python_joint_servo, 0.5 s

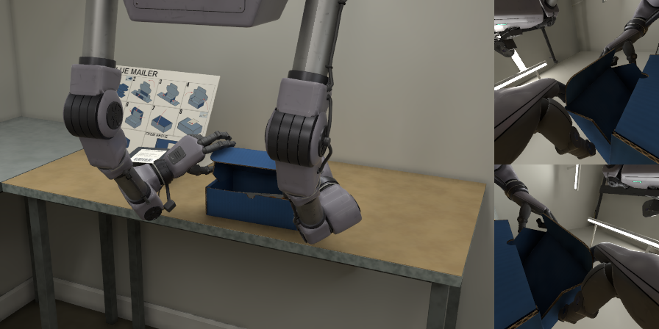R joints -26 -4 69 -46 75 -6, 300 -88 945, 89 39 -22, -6 58 81, 79, tips 15 -1 124, 25 93 125, 5 93 125, -11 40 66, -27 38 59. L joints -23 -1 64 -43 82 -7, 299 109 943, 89 -42 -16, 10 53 -84, 80, tips 17 0 124, 25 -95 125, 5 -94 125, -11 -40 66, -27 -38 59. Torso joints 627. Base. Camera -1052 -482 1415, 88 34 -32, 36 -93 1
right.servo_j([-0.454, -0.070, 1.207, -0.809, 1.316, -0.111])
right.gripper.move(0.079)
right.move_thumb(0.015, -0.001, 0.124)
right.move_index(0.025, 0.093, 0.125)
right.move_middle(0.005, 0.093, 0.125)
right.move_ring(-0.011, 0.040, 0.066)
right.move_little(-0.027, 0.038, 0.059)
left.servo_j([-0.406, -0.026, 1.113, -0.742, 1.428, -0.118])
left.gripper.move(0.080)
left.move_thumb(0.017, 0.000, 0.124)
left.move_index(0.025, -0.095, 0.125)
left.move_middle(0.005, -0.094, 0.125)
left.move_ring(-0.011, -0.040, 0.066)
left.move_little(-0.027, -0.038, 0.059)
torso.move(0.627)
base.move(0.000, 0.000, 0.000)

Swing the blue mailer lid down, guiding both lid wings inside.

right.servo_j([-0.609, 0.031, 1.707, -1.399, 0.833, 0.668])
right.gripper.move(0.077)
right.move_thumb(0.016, 0.001, 0.124)
right.move_little(-0.027, 0.037, 0.059)
left.servo_j([-0.447, 0.155, 1.424, -0.932, 1.096, 0.280])
left.gripper.move(0.079)
left.move_thumb(0.016, 0.000, 0.124)
left.move_index(0.025, -0.094, 0.125)
